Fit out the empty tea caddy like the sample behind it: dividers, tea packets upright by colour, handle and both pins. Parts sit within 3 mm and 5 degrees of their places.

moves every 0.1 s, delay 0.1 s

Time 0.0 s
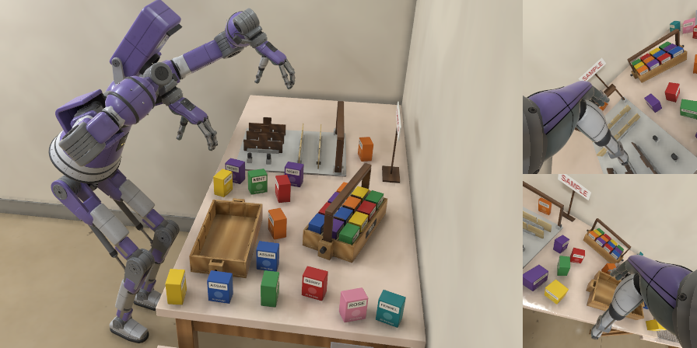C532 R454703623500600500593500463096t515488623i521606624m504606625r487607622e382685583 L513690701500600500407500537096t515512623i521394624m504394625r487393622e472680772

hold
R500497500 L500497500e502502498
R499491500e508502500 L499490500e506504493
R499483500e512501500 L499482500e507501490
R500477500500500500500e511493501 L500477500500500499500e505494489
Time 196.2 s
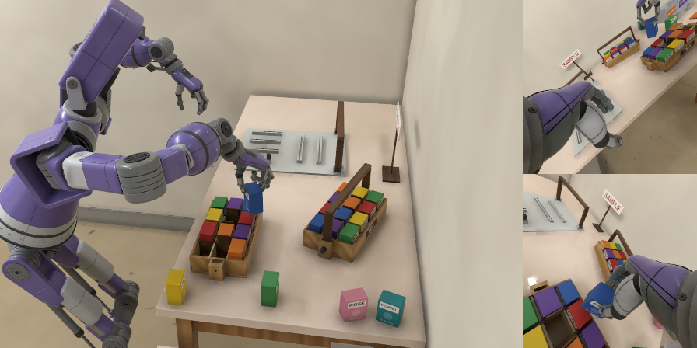C532 R493717583500600500597500522035t515520625i523570625m506570626r490542556e439659509 L442710693500600500406500535054t515488624i524419625m506419625r490460566e350674722

R465511505500527501500e509493518
R477517501500520501500e509499516
R490519500500513501500
R497514499500507501500
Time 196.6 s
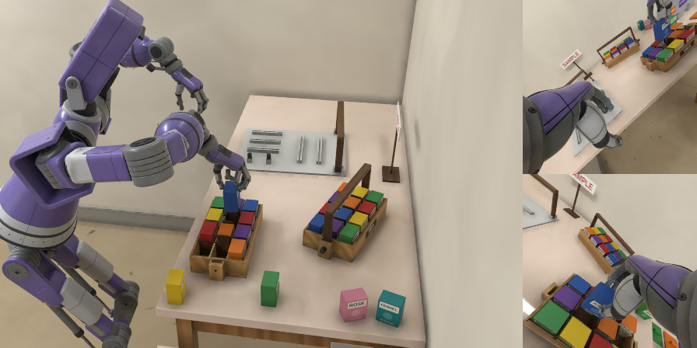C532 R481721585501600500600499490035t515520625i523570625m506570626r490542556e442657514 L442710693500600500406500535054t515488624i524419625m506419625r490460566e350675722

hold
hold
hold
R500501501499500501500
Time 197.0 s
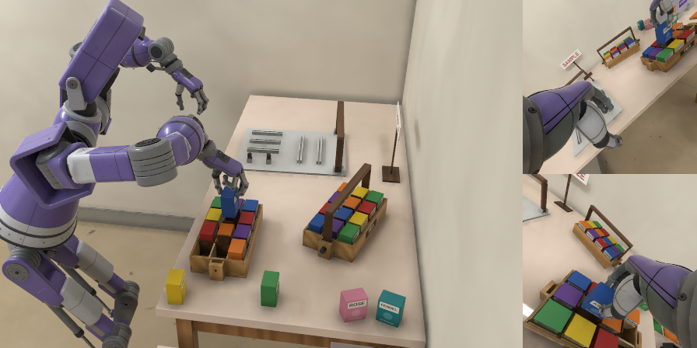C532 R480724585500600500599500484035t515520625i523570625m506570626r490542556e443659516 L442710693500600500406500535054t515488624i524419625m506419625r490460566e350675722

R500503501
R500504501499500501500
R500504500499500502500
R500505500
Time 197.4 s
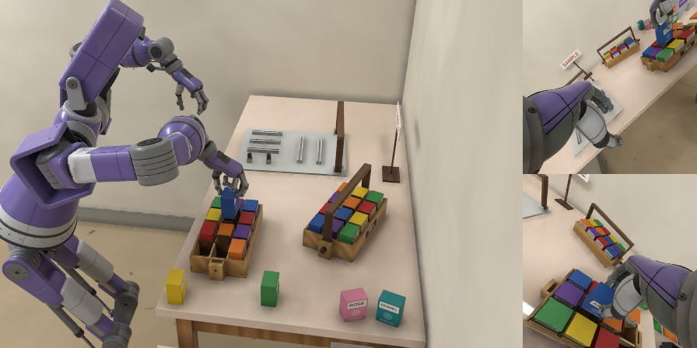C532 R480725585499600499599501484035t515520625i523570625m506570626r490542556e444659517 L442710693500600500406500535054t515488624i524419625m506419625r490460566e350675722

R500506500
R500505500
R500505500
R500506500
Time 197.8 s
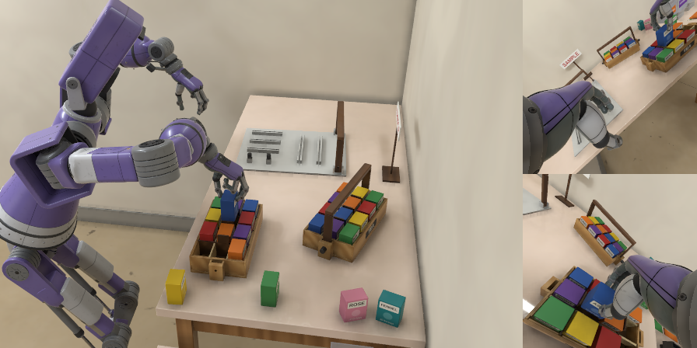C532 R480728585498600499599502484035t515520625i523570625m506570626r490542556e445660517 L442710693500600500406500535054t515488624i524419625m506419625r490460566e350675722

R500506500
R500505500
R500505500
R500506500
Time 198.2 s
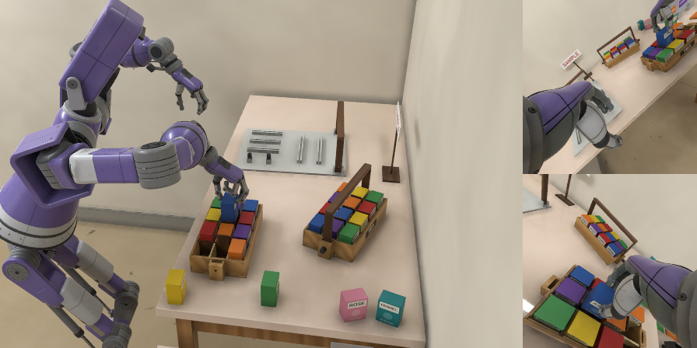C532 R480730585498600499599502484035t515520625i523570625m506570626r490542556e445662517 L442710693500600500406500535054t515488624i524419625m506419625r490460566e350675722

R500506500
R500506500t500511498m500494498r500501499
R500505500
R500505500
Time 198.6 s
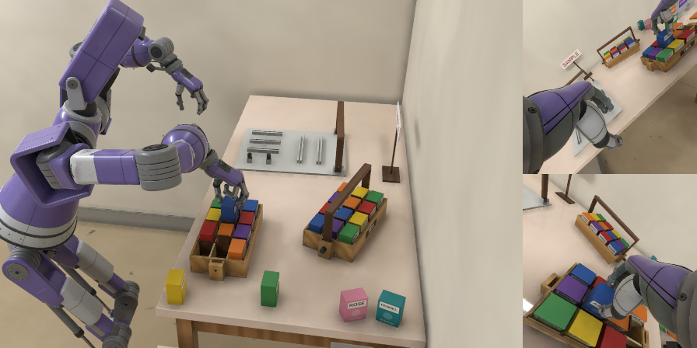C532 R480733585498600498599502484035t515519625i523570625m506570626r490543556e446663517 L442710693500600500406500535054t515488624i524419625m506419625r490460566e350675722

R500506500
R500506500
R500506500
R500505500e501500503
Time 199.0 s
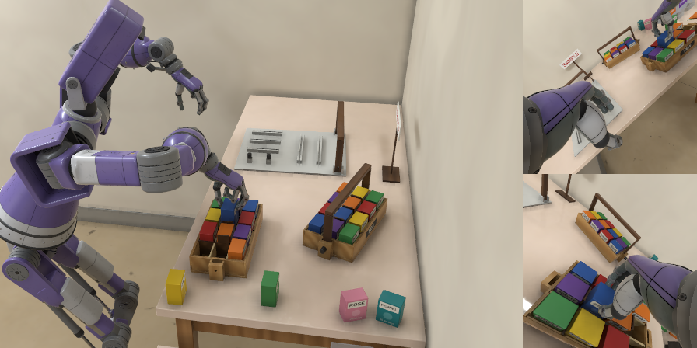C532 R480735585498600499599502484035t515519625i523570625m506570625r490543555e446665518 L442710693500600500406500535054t515488624i524419625m506419625r490460566e350675722

R500505500
R500505500
R500506500
R500505500
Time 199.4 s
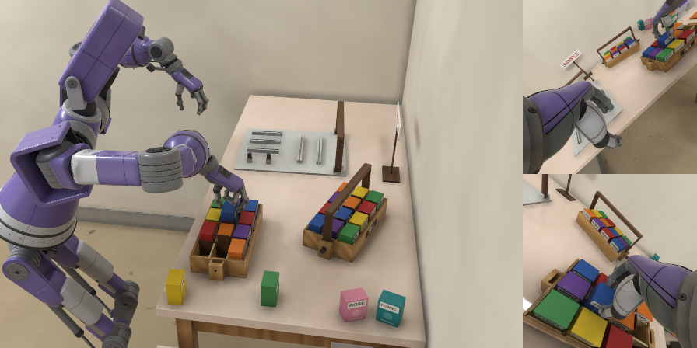C532 R480737585498600499599502484035t515519625i523570625m506570625r490543555e447665518 L442710693500600500406500535054t515488624i524419625m506419625r490460566e349675722

R500506500
R500506500
R500506500
R500505500
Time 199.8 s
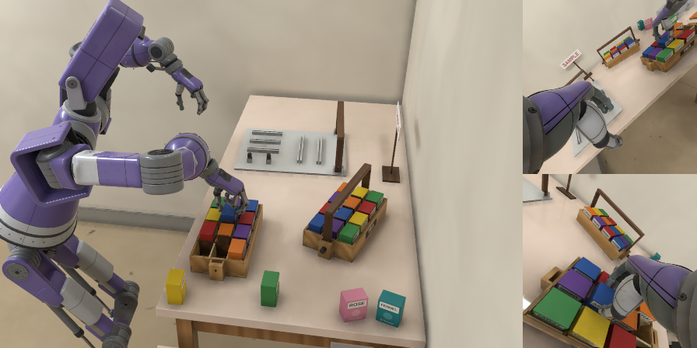C532 R480740585498600499599502484035t515519625i523570625m506570625r490543555e447667518 L442710693500600500406500535054t515488624i524419625m506419625r490460566e349675722

R500505500
R500504500
hold
R500501500
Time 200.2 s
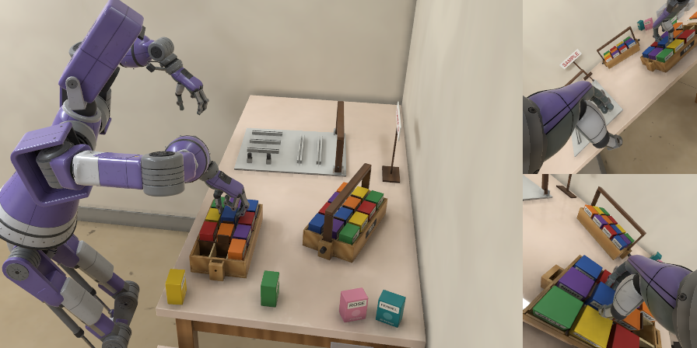C532 R480742585498600499599502484035t515519625i523570625m506570625r490543555e448668519 L442710693500600500406500535054t515488624i524419625m506419625r490460566e349675722

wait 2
Rt498490500i500504500m500503500
Ri499504500m501502499
Rt498490499m501502499
Rt498494499i499504500m500503500
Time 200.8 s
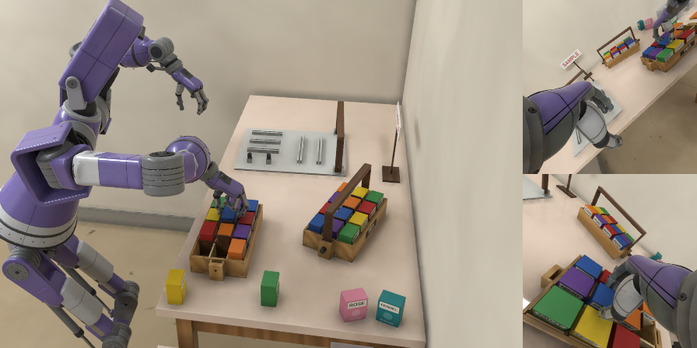C532 R480742585498600499599502484043t514514625i523572625m507571625r490543555e448668519 L442710693500600500406500535054t515488624i524419625m506419625r490460566e349675722

Rt499500500i500505501m499504501
Rt500502500i500505500m499505500
Rt500503500i500505500m499504500
Rm500504500
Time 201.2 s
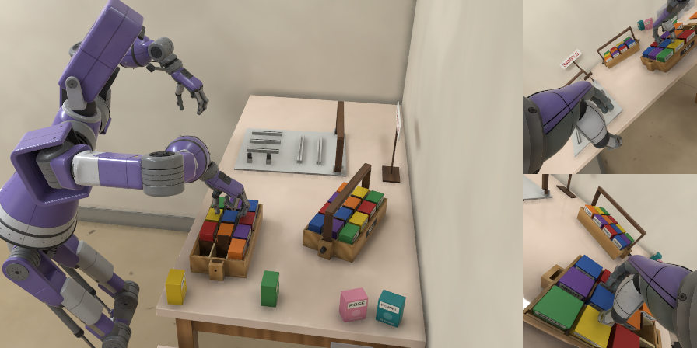C532 R480742585498600499599502484050t512510624i522575626m506575625r490543555e448668519 L442710693500600500406500535054t515488624i524419625m506419625r490460566e349675722

Ri500505500m500505500
Rt500501500i501505500
Ri501505500
Ri501505500
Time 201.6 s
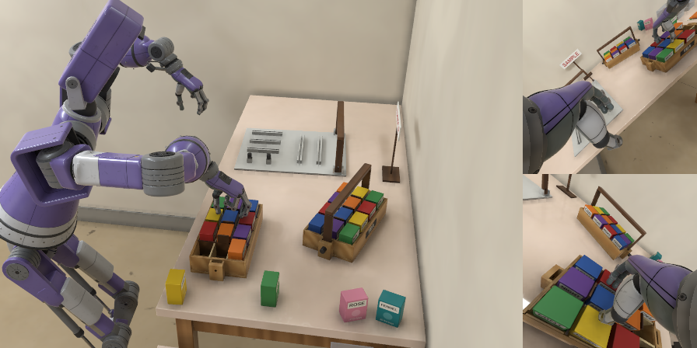C532 R480742585498600499599502484054t512511624i522580625m506581625r490543555e448668519 L442710693500600500406500535054t515488624i524419625m506419625r490460566e349675722

R500498500t503498500i501502500m500503500r500498508
R501490498t503492500i501507500m500508500
R503481494t502491500i501508500m500510500
R508480481i500506500r500499505e487486483
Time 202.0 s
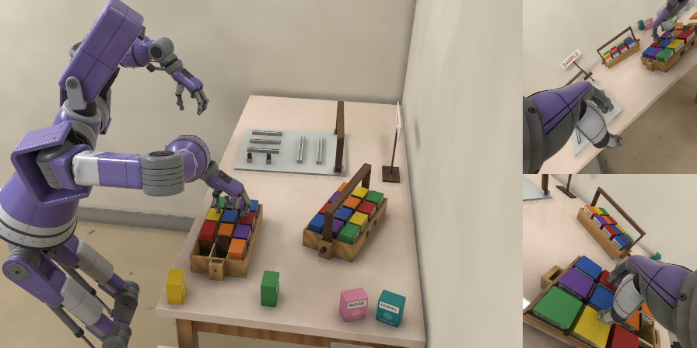C532 R481740585498600499599502484060t515510624i524585625m506584625r490541561e447667518 L442710693500600500406500535054t515488624i524419625m506419625r490460566e349675722

R513485467
R518490456
R521495451500500499500
R522498449e473506465
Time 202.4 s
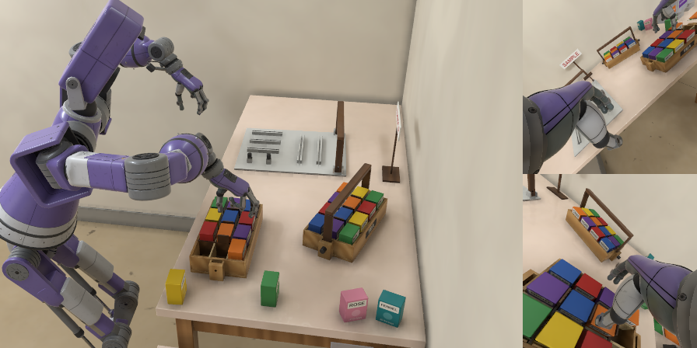C532 R486733572498600499599502484073t515503624i524591625m506591625r490540566e440664507 L442710693500600500406500535054t515488624i524419625m506419625r490460566e349675722

R522499448e474505471
R521501448501501499500e475505475
R521503448e477508478
R522503448
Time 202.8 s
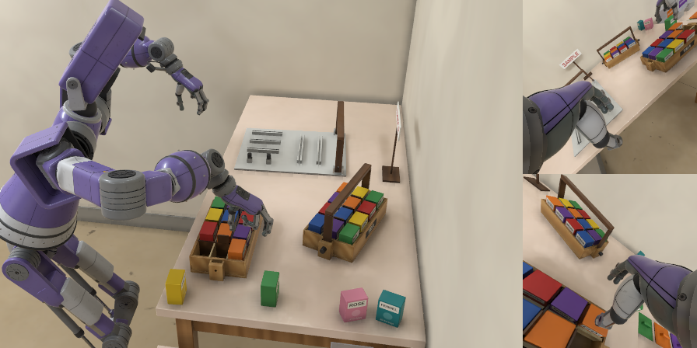C532 R495733550499600499599501484074t515503624i524591625m506592625r490540566e429667494 L442710693500600500406500535054t515488624i524419625m506419625r490460566e350675722

R522506449
R521509451
R518513456
R512516470
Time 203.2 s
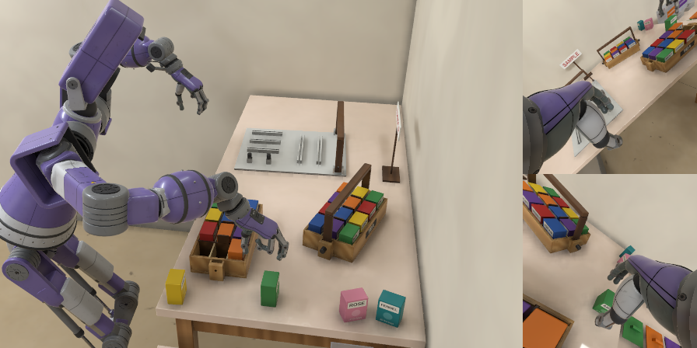C532 R505736528499600500599501483074t515503624i524591625m506592625r490540566e422671487 L442710693500600500406500535054t515488624i524419625m506419625r490460566e350675722

R506517484500501499500e501504500
R503511494
hold
hold
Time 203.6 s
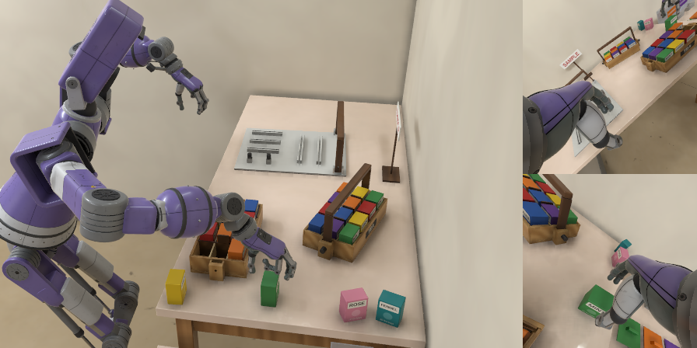C532 R508742519500600500599500483074t515503624i524591625m506592625r490540566e421674487 L442710693500600500406500535054t515488624i524419625m506419625r490460566e349675722

hold
R500500500
hold
R500504500t500508500i500495500m500494500
R500510500t500514500i500489500m500489500
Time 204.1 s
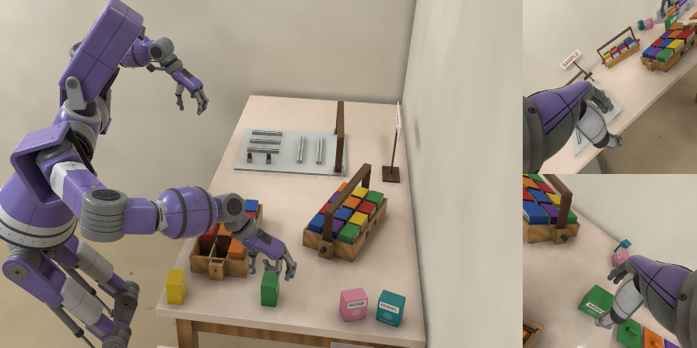C532 R508743519500600500598500483072t515504624i524591625m506591625r490540566e421674487 L442710693500600500406500535054t515488624i524419625m506419625r490460566e350675722

R500515500t500514500i500488500m500488500
R500516500t500512500i500488500m500488500
R500512500t500510500i500488500m500488500
Rt500501500i500495500m500495500
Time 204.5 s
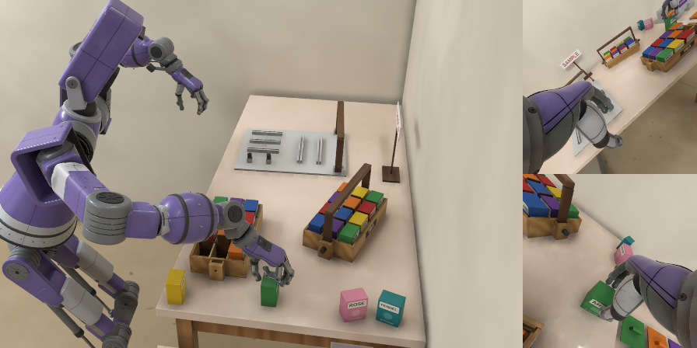C532 R508748519500600500598500483044t515519624i524577626m506577625r490540566e422676487 L442710693500600500406500535054t515488624i524419625m506419625r490460566e350675722

R500502500t500503500i500497500m500498500r500500499
R500501500t501511498i499496499m500496499r500500497
Rt502519496i499491498m500492498
Rm500492497r500500497
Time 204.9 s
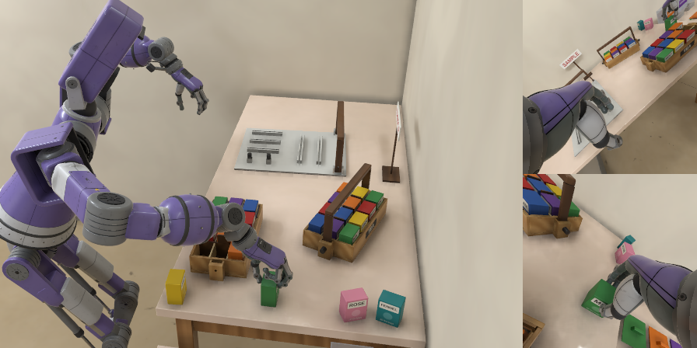C532 R508749519500600500598500483036t515522624i523573625m506573625r490540564e422676487 L442710693500600500406500535054t515488624i524419625m506419625r490460566e349675722

Rt501518496i499489498m500490497r500500497
Rt501518496i499489498
Rr500500497
R500494500r500501497
R500485500
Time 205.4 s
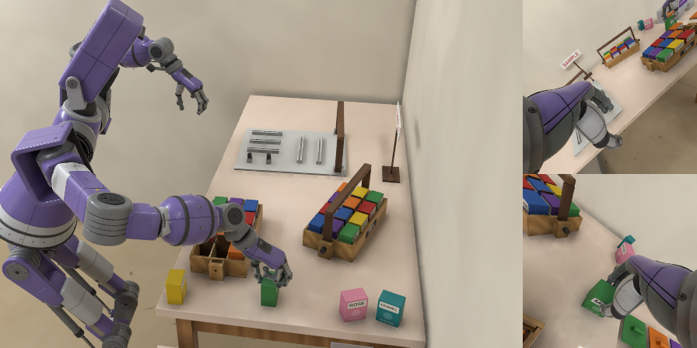C532 R508749520500600500598500483034t515522624i524572625m507572625r490540560e422676487 L442710693500600500406500535054t515488624i524419625m506419625r490460566e349675722

R500479500t501519495r500501497
R500479500
R500486500
Rr500501499
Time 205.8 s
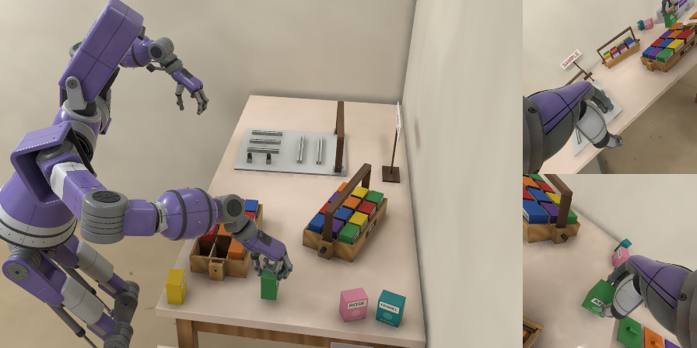C532 R508742519500600500598500483034t515522624i524571625m507572625r490542557e421674486 L442710693500600500406500535054t515488624i524419625m506419625r490460566e349675722

R500499500
hold
hold
B500501498
B500505491
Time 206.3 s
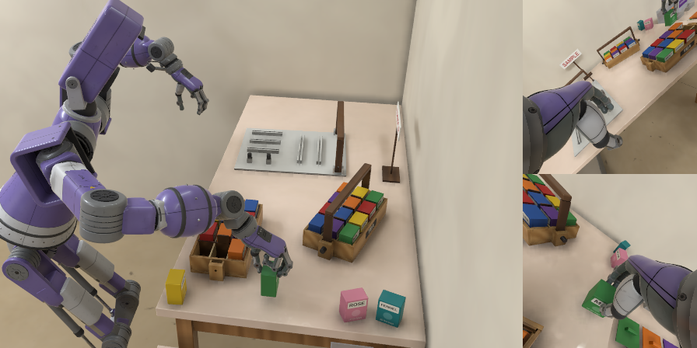C532 R508740519500600500598500482034t515522624i524572625m507572625r490543556e420674486 L442710693500600500406500535054t515488624i524419625m506419625r490460566e350675722

B501511482
B502516472
B503521464
B503526456
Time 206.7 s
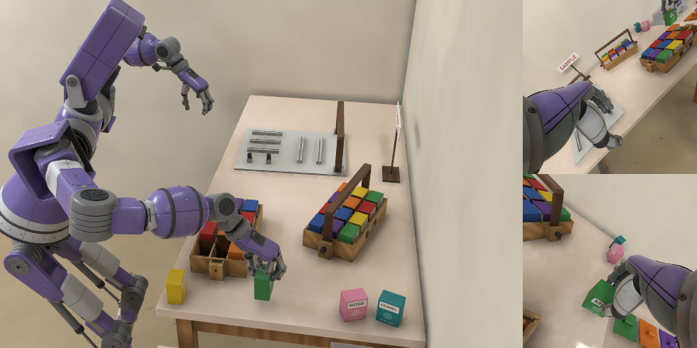C532 R503740515500600500597500476034t515522624i524572625m507572625r490543556e415674487 L448710692500600500409500541054t515488624i524419625m506419625r490460566e356675726

B504529449
B505532444
B505535439
B505535438
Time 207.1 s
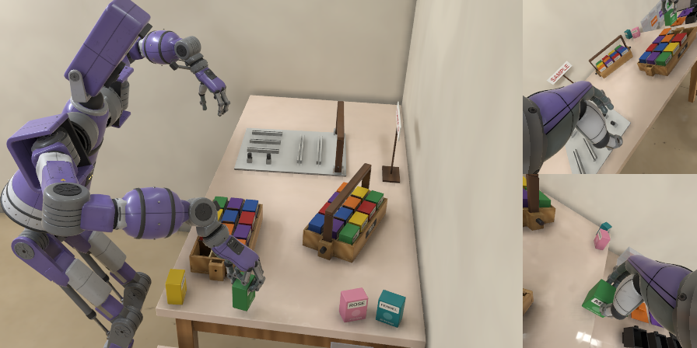C532 R490740507500600500592500461034t515523624i524572625m507572625r490543556e400674493 L463710690500600500416500555054t515488624i524419625m506419625r490460566e376675737

Rt503519496r500501500 B505536436
B505536437
B505535440
B505532444
